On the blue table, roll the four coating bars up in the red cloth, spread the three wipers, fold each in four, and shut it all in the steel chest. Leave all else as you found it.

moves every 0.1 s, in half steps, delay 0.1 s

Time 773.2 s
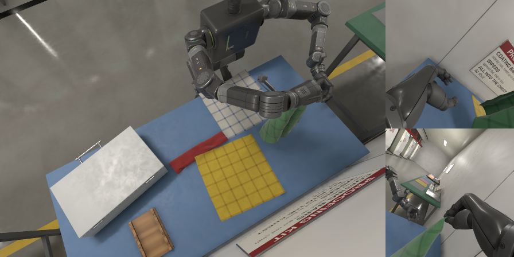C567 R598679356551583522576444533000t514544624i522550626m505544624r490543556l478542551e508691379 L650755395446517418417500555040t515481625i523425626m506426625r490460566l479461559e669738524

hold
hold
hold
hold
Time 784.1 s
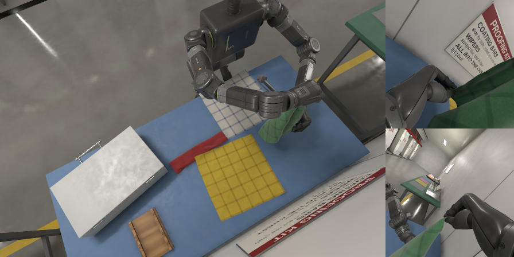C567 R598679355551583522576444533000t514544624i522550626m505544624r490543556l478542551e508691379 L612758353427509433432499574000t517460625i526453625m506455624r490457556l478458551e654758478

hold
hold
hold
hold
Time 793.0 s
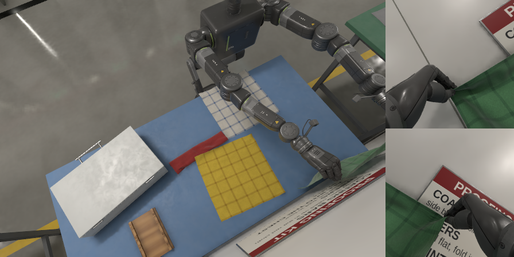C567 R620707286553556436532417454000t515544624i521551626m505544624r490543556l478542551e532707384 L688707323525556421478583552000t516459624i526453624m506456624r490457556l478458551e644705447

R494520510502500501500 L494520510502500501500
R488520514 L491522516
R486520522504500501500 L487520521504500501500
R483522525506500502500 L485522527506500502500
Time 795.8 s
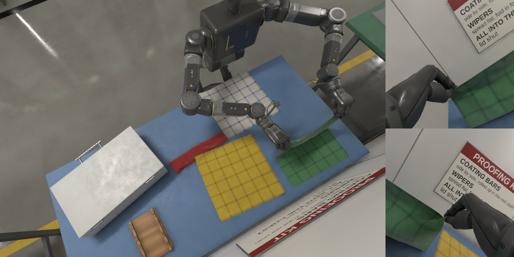C567 R596754330540580455545440434000t515544624i521551626m505544624r490543556l478542551e486723375 L664754367517580442469560574000t516459624i526453625m506455624r490457556l478458551e671720489

R481532534503500503500 L481534534
R481532534505500504500 L480532533504500501500
R481534534505500504500 L480532533506500502500
R481534531505500504500 L480532533506500502500e503504515
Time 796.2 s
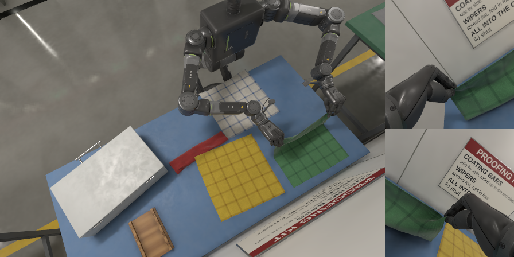C567 R592761337538582457546443432000t515544624i521551626m505544624r490543556l478542551e483726376 L661761374516582445468557576000t516459624i526453625m506455624r490457556l478458551e671724493

R480534533505500504500 L483534532506500502500
R481532534 L483534532504500501500
R481534534503500503500 L480532533504500501500
R481534531505500504500 L480532533504500501500
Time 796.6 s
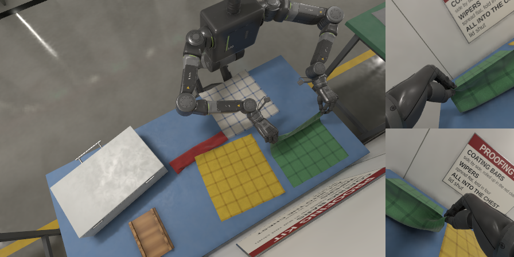C567 R589769344536584459548446431000t515544624i521551626m505544624r490543556l478542551e480730377 L657769381515584448467554578000t516459624i526453625m506455624r490457556l478458551e672726497

R482532530506500502500e492508503 L483530532506500502500
R482530530506500502500 L482530530
R484528528 L485528527504500501500
R486526525 L486526525
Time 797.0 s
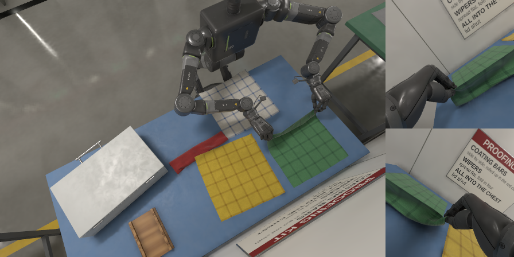C567 R585775350535586462549449429000t515544624i521551626m505544624r490543556l478542551e478732378 L654775387514586450467551579000t516459624i526453625m506455624r490457556l478458551e672728500

R489522522502500501500 L487522521502500501500
R489520519503500503500 L487520521502502501500
R487520521 L489520519
R487520521502500501500 L489520519504500501500e500502506
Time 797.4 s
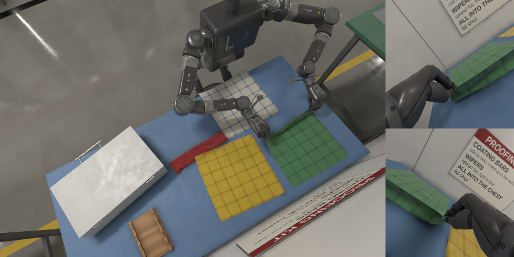C567 R583780354534587463549450428000t515544624i521551626m505544624r490543556l478542551e477735379 L651780391513586451467550580000t516459624i526453625m506455624r490457556l478458551e672730503

R489520519502500501500 L489518519e500500503
R490518518 L490516518
R491516516502500501500 L490518518502500501500
R490516515502500501500 L491516516
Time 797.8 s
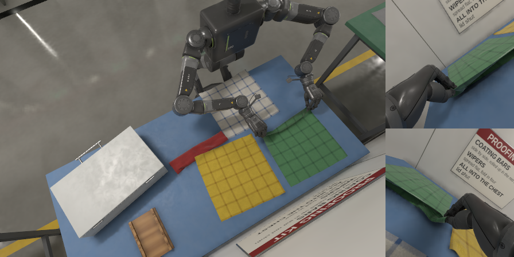C567 R581784358533587464550451428000t515544624i521551626m505544624r490543556l478542551e476737379 L649785395512587453466548581000t516459624i526453625m506455624r490457556l478458551e672731504

R491514513502500501500 L491514513502500501500
R492514512502500501500e499502502 L492514512503500500500
R494512510 L492512512
R494512510502500501500 L494512510
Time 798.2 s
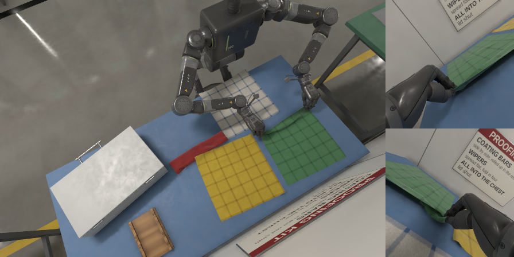C567 R580788360533588465550452428000t515544624i521551626m505544624r490543556l478542551e475738380 L648788397512588454466547581000t516459624i526453625m506455624r490457556l478458551e671732505

R495508509 L495508509
L497500503
hold
hold
hold
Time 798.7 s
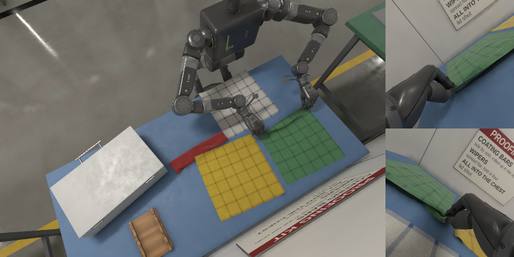C567 R579789361532588466550453427000t515544624i521551626m505544624r490543556l478542551e475739380 L648789398512588454466547581000t516459624i526453625m506455624r490457556l478458551e671733505

R496498507498500499500 L496498505
R494496513497500497500 L491498508496500499500
R493496518495500496500 L489496509
R494496516494500498500 L488496511496500499500
R494498516496500499500 L491496511494500498500
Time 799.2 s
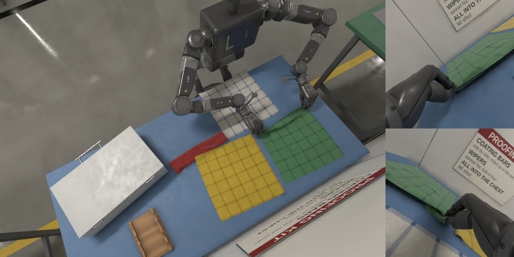C567 R579789363534587464549451428000t515544624i521551626m505544624r490543556l478542551e474741381 L646789399512587452466549580000t516459624i526453625m506455624r490457556l478458551e671734506

R493498518497500497500 L491498511
R494496516495500496500 L491498508497500497500
R494496516495500496500m499490494 L491496508496500499500t502473487i493512495
Rt502519491i499488495m500497497r500499502l500499501 L492496506496500499500t501481491i495506497m499504496r500501502l501501501
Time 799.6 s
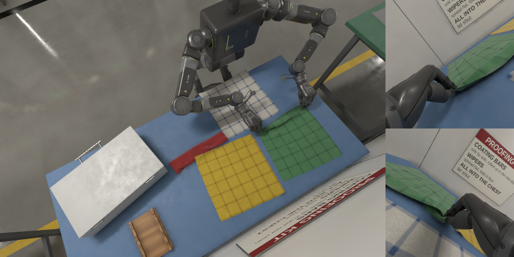C567 R578788366536585461548448430000t515544624i521551626m505544624r490543556l478542551e474742382 L645789401514585450467552579000t516459624i526453625m506455624r490457556l478458551e671735508

R496498505t501501498i501501499m501510501r500498506l501498505 L496496505498500499500t500497498i497496500m500492500r500502505l501502505
Rt500489500i502510499m501519503r500499506l501498506 L499498502t499509500i499487500m501484501r500504507
Rt499486500i500510499m501516502r500499504l501498507 Lt500512501i500486501m501483502r500502507
Rt499485501i500510499m500510501r500500502 Lt499512501i499489499m501487501l500500502
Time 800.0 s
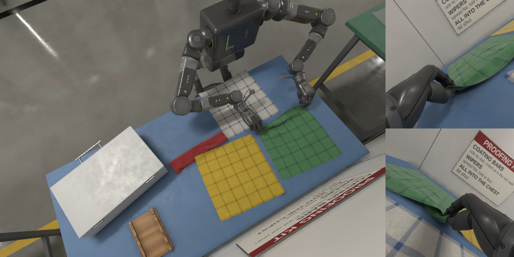C567 R577788367536585461548447430003t516539624i524557625m507557625r490542561l479540556e473743382 L644788401514585449467553578003t515462623i524444625m506444624r490460562l479460556e671735508

Rt499494500i500504500r500500502 Lt500505501i499496500m500496501r500500502
Rt500499500r500500502 Lt500501500r500500502l500500502
Ri500499500r500500502 Lt500499500m500502500
R497496500 L499498502i500501500
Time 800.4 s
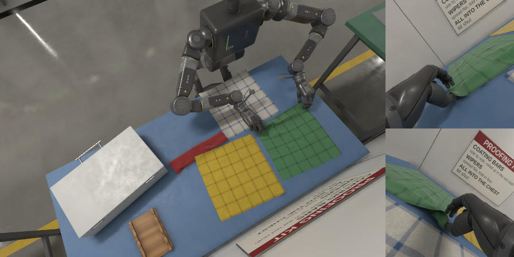C567 R577788367536585461548447430017t515531624i524563625m506562625r490541564l479539559e473743382 L644788401514585449467553578017t515469624i524437625m506437625r490460566l478460558e671735508

Rr500499501 L499496502l500501501
Rr500499501
R497496503t500496500i500504500m500505500 L500496503t500503500i500497500m500497500
R493494505t500495500i500505500m500506500r500500501e498490496 L499494507t500506500i500494500m500494500l501500501
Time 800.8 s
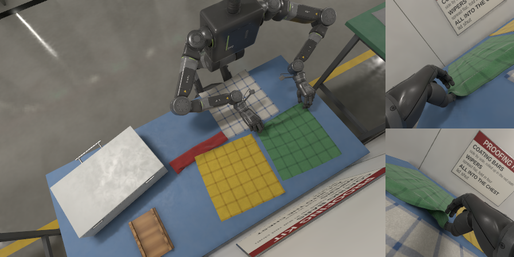C567 R577788367536585461548447430018t515530624i523564625m506563625r490540565l479539559e473743382 L644788401514585449467553578018t515470624i524437625m506437625r490460566l478461559e671735508

R491492508502500501500m500505500e495488496 L500492513502500501500
R489490509 L498490514
R488490508502500501500 L498490514503500500500
R488490508502500501500 L500490516503500500500
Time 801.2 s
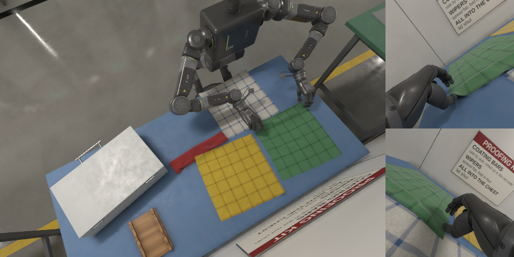C567 R575786369535585461548448430027t515526624i524568625m506568625r490540566l479539559e472741382 L644787404514585450467552579028t515475624i524432625m506432625r490460566l479461560e671734511

R488490508503500503500 L500490516
R488490508 L498490514502500501500
R488490508t500496500i500503500m500503500 L501490514503500503500t500503500i500497500m500497500
R488484508503500500500t500495500i500504500m500504500 L503482515t500504500i500496500m500496500
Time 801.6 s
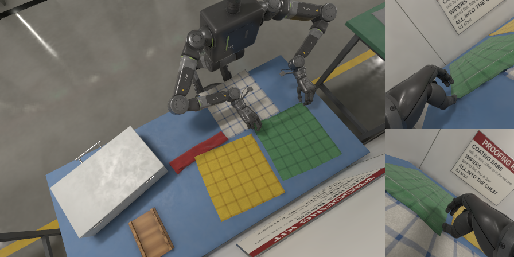C567 R573785370534586462549450429029t515525624i524569625m506569625r490540566l479539559e470739382 L644785407513586451466550580029t515475624i524431625m506431625r490460566l479461560e672732514

R486476507504500501500 L504474517503500500500
R483472507503500503500 L504470520503500500500
R483472507 L504470520504500501500
R483472507502500501500 L506470518
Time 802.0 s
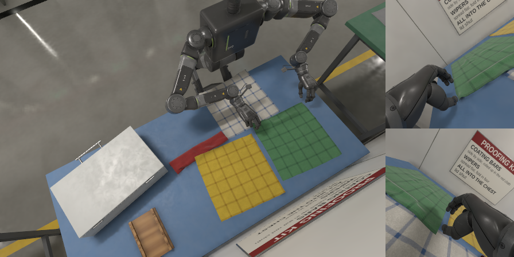C567 R570780372533587464550452428036t515521624i524572625m506572625r490540566l479539559e467737382 L646780411512587453466548581036t515478624i524428625m506428625r490460566l479461560e672728518

R485470505503500503500t500498500i500502500m500502500 L506470518503500503500t500502500i500498500m500498500
R486464504503500503500e490470496 L504464514503500503500e501474517
R490456505503500503500m500502500 L499458510504500501500
R490454502506500502500 L496454507504500501500
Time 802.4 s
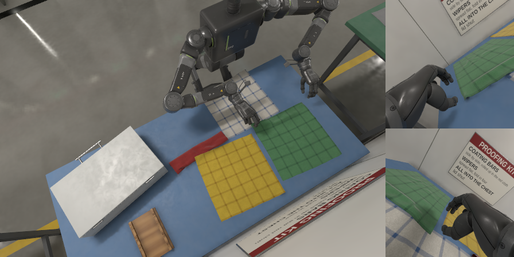C567 R567773373532588466550454427039t515520624i524574625m506574625r490540566l479539559e464731381 L646773414511589455466546582039t514480624i524426625m506426625r490460566l479461560e672723522

R492456501506500502500 L496456507504500501500
R494472500 L498470506
hold
L500498500
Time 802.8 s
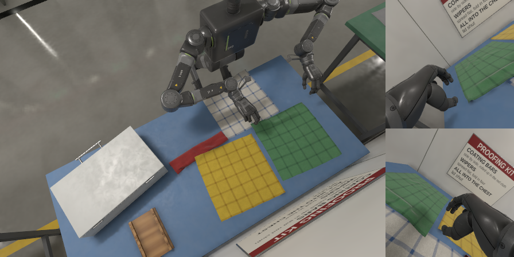C567 R566767373531590468551456426039t515520624i524574625m506574625r490540566l479539559e463728381 L646767415511590457465544583039t514480624i524426625m506426625r490460566l479461560e672721524

R500498500
hold
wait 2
R501500498 L498498499
hold
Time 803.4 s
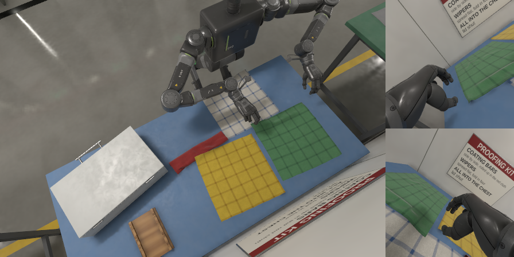C567 R566767373531590468551456426039t515520624i524574625m506574625r490540566l479539559e463728381 L646767415511589457465544583039t514480624i524426625m506426625r490460566l479461560e672721523

hold
hold
L500498500
B494498500
B484494500
